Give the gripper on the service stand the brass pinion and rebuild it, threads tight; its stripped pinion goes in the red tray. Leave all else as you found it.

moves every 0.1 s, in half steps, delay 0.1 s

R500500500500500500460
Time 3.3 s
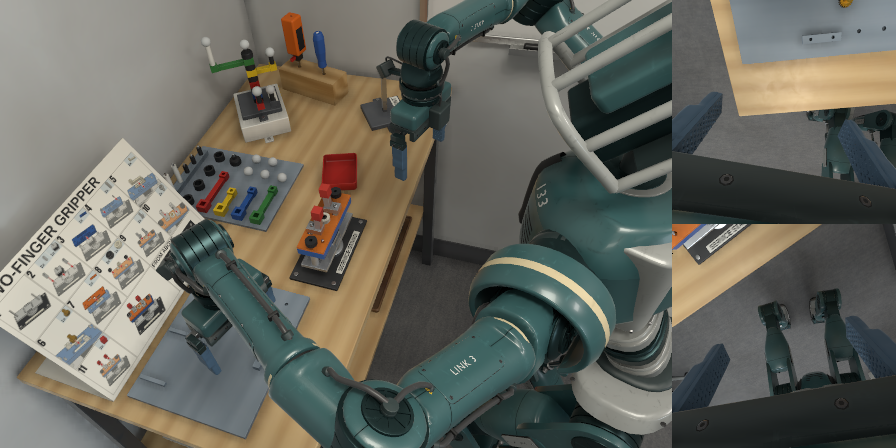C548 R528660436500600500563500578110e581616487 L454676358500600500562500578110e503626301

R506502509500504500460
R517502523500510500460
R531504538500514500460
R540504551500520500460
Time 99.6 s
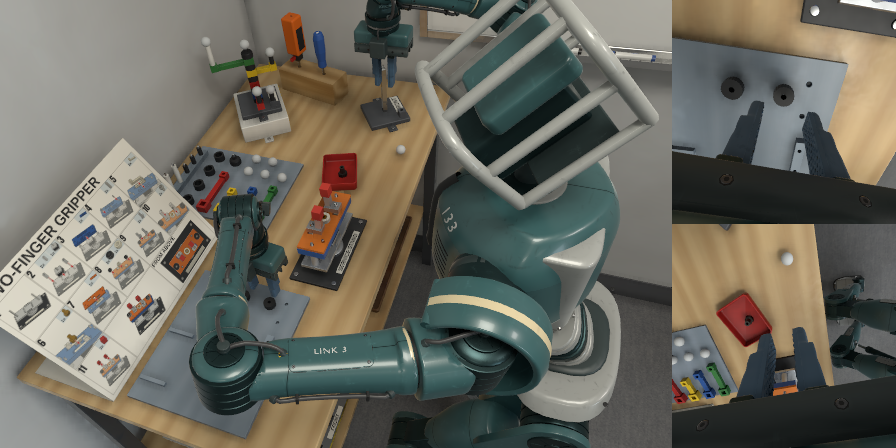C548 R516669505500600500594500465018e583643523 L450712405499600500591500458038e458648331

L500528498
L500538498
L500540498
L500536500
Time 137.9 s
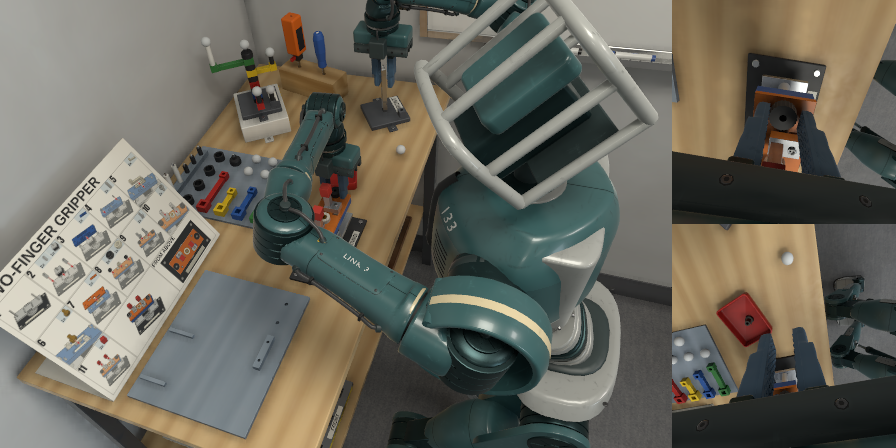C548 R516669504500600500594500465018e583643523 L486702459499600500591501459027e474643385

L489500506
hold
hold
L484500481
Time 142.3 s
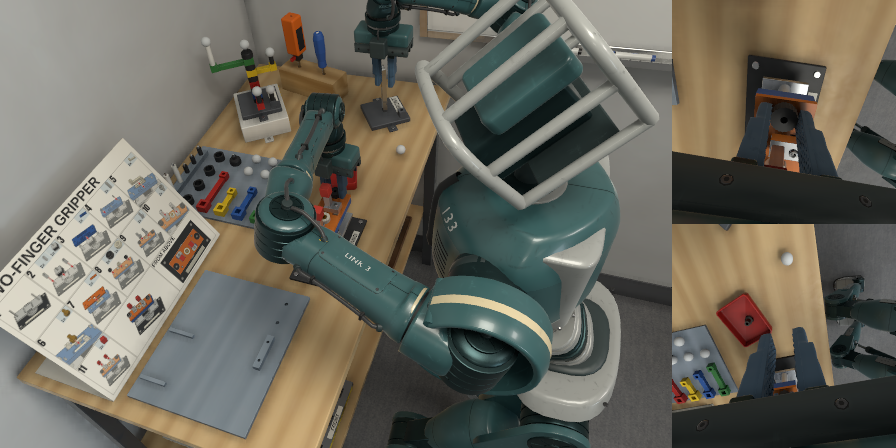C548 R516669505500600500594500465018e583643523 L486703458500600500591500458024e473643384

L500500500500502500500
L500500500500516500500
L500500500500532500500
L500500500500538500500
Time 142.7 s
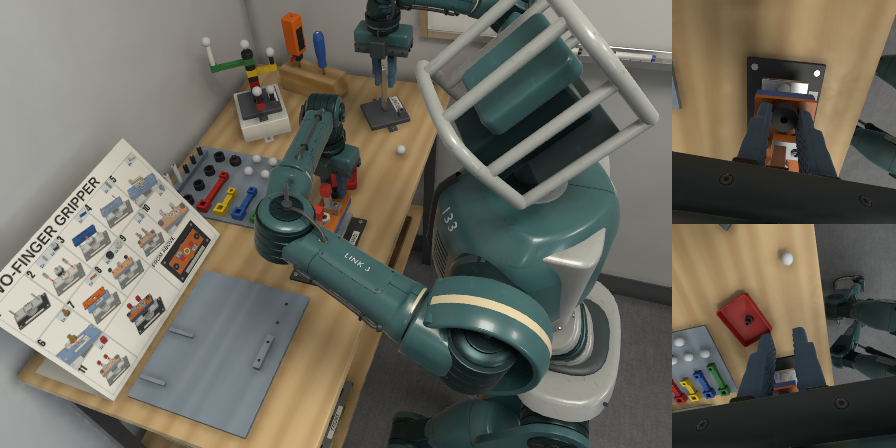C548 R516669505500600500594500465018e583643523 L486703458500600500587500451024e473643384

L500500500500534500500
L500500500500520500500
hold
hold
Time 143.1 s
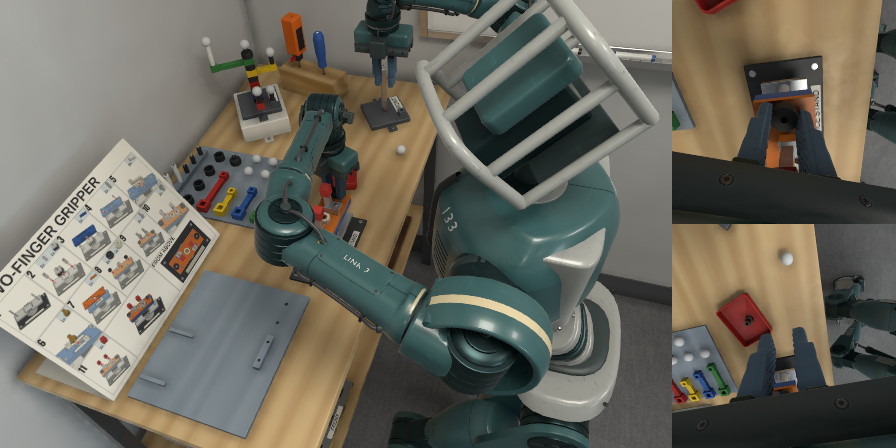C548 R516669505500600500594500465018e583643523 L486703458500600501576500435024e473644384

L500500500498518500500
L500500500498532500500
L500500500500534500500
L500500500500532500500e500498500
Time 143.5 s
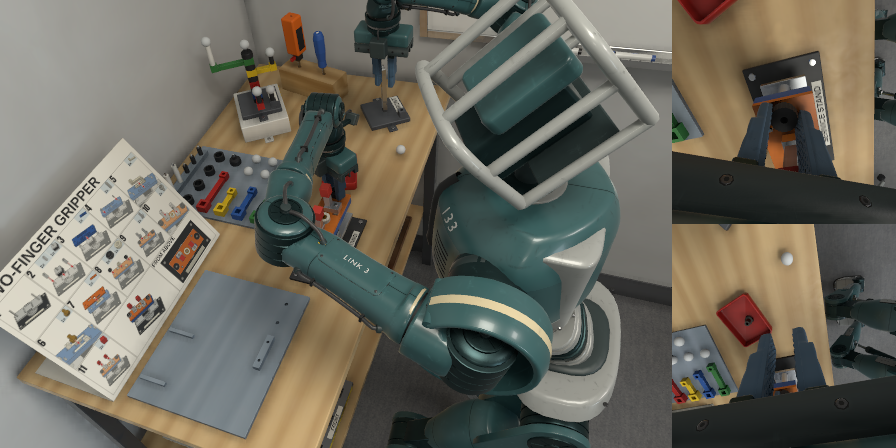C548 R516669505500600500594500465018e583643523 L486703458500600500566500425024e473645384

L500500500500520500500
hold
hold
L500500500500502500510
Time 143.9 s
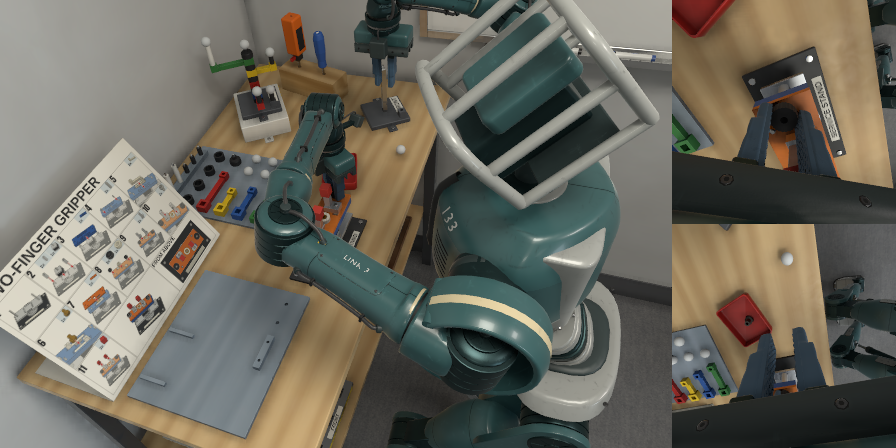C548 R516669505500600500594500465018e583643523 L486703458500600500557500418024e473645384

L500500500500502500507
hold
hold
L500498500
L500482500
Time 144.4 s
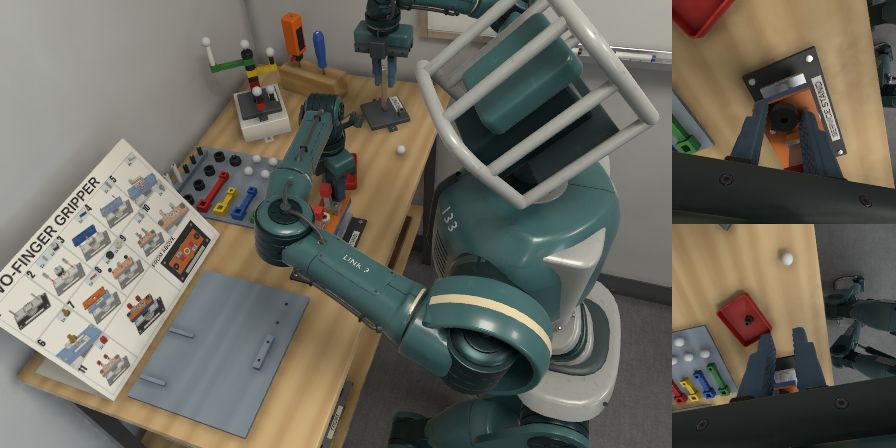C548 R516669505500600500594500465018e583643523 L486703458500600500557500418031e473645384

L500464500
L500444500500492500500
L502430498500482500500
L503422487500476500500e506454491
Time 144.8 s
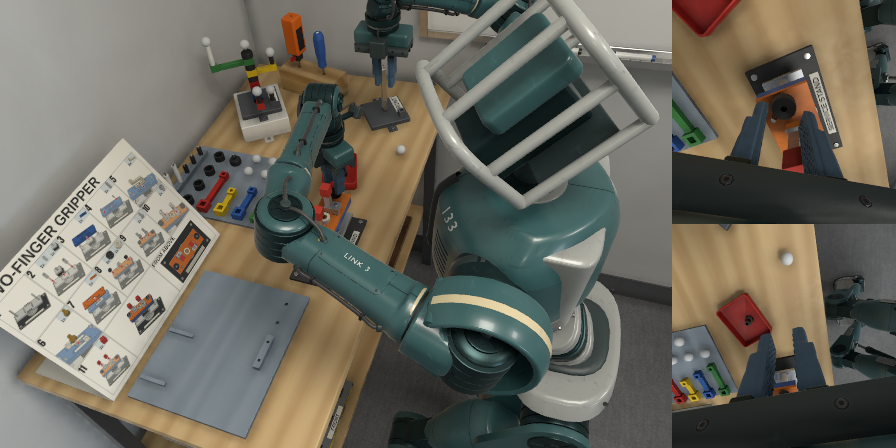C548 R516669505500600500594500465018e583643523 L486695458500600500559500419031e473641384

L508422472500472500540e501448475
L516442443500470500500
L521468418498470500500
L522484411498470498500
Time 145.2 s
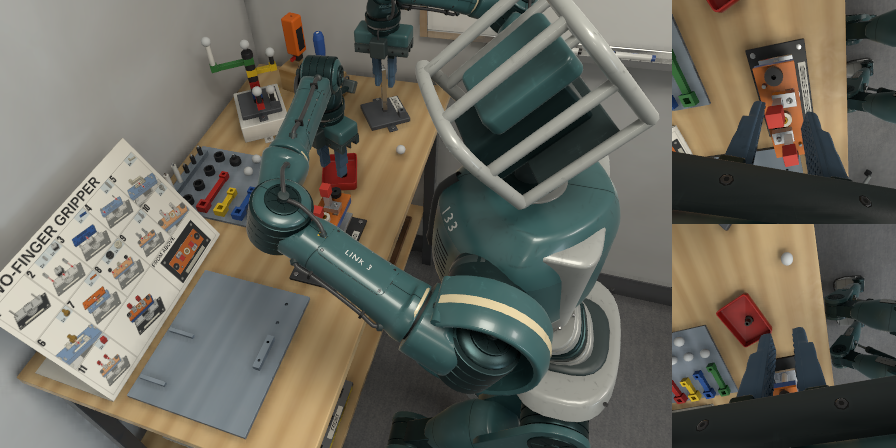C548 R516669505500600499594500465018e583643523 L488680451500600501574501433040e473631378

L523490417500472498500
L522492424500476500500e484478436
L518492433500480500500
L516492441498484498500
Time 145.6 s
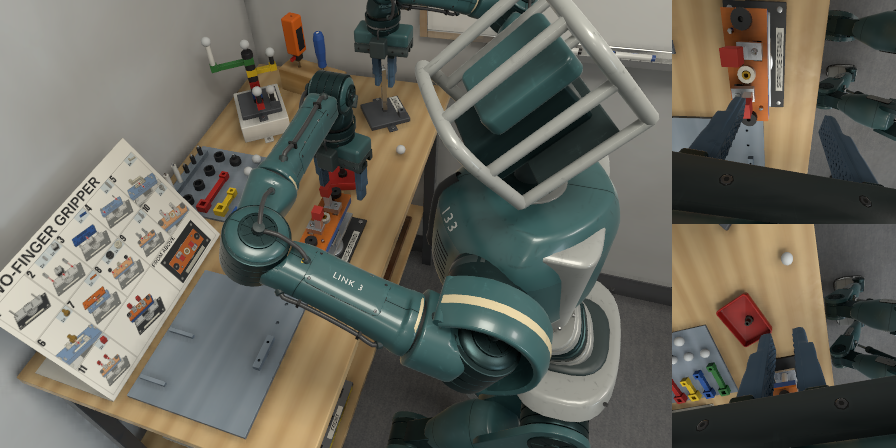C548 R516669505500600499594500465018e583643523 L492676433499600501586501449071e467627362

L512494452498490498500
L510494463
L508496470
L504498483
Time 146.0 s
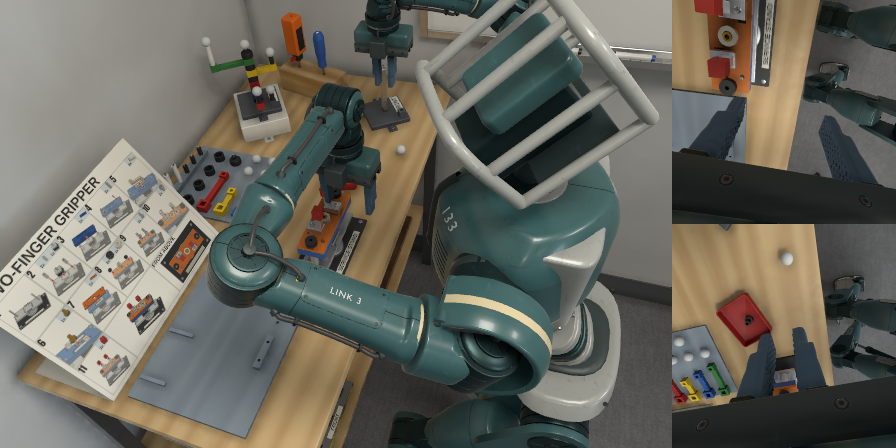C548 R516669505500600500594500465018e583643523 L495675422499600500590500457071e466625353

hold
hold
hold
hold
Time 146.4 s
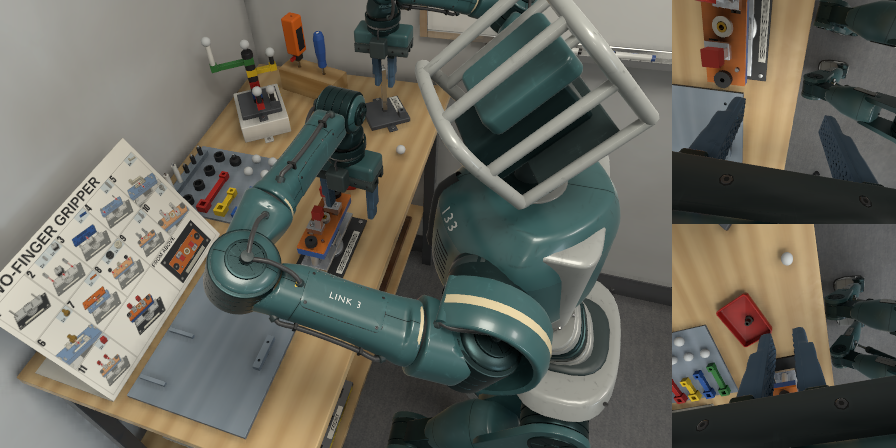C548 R516669505500600500594500465018e583643523 L496674420500600500590500457071e465625352

hold
hold
hold
hold
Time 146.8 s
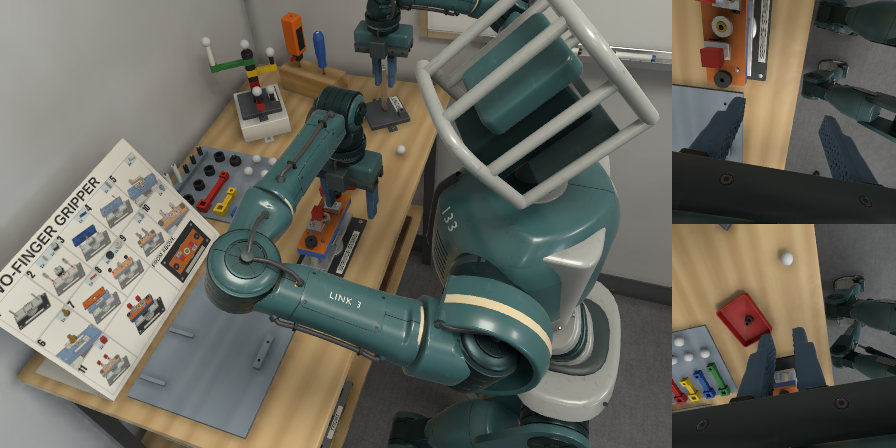C548 R516669505500600500594500465018e583643523 L496675420500600500590500457071e465625352

hold
hold
hold
hold
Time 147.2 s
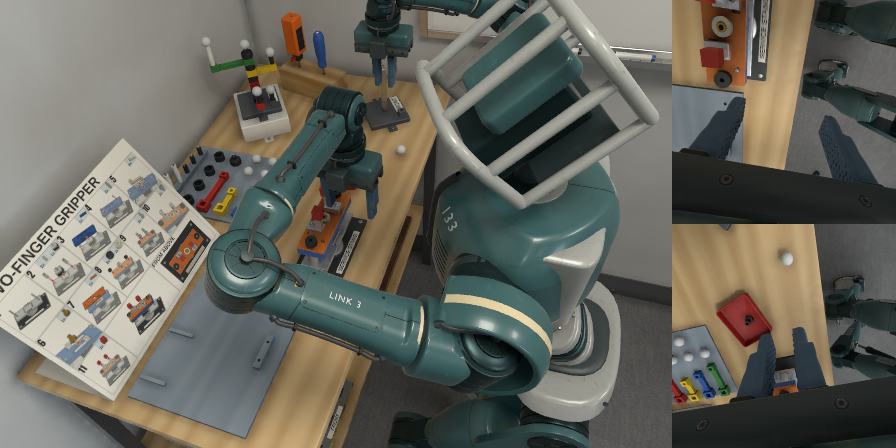C548 R516669505500600500594500465018e583643523 L496675420500600500590500457071e465625352

done
